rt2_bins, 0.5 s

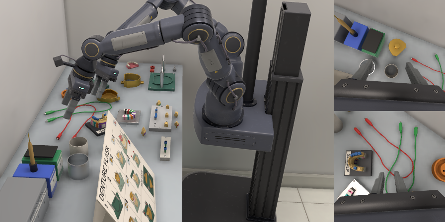R 564 123 843, 29 36 -89, 79 -62 0, 24. L 557 448 958, 41 18 -89, 41 -91 0, 81. Camera 78 1573 1640, 12 -86 -50, -99 -16 3

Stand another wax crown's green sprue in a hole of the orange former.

0 45 182 128 128 128 170 200 128 128 128 128 128 128 67
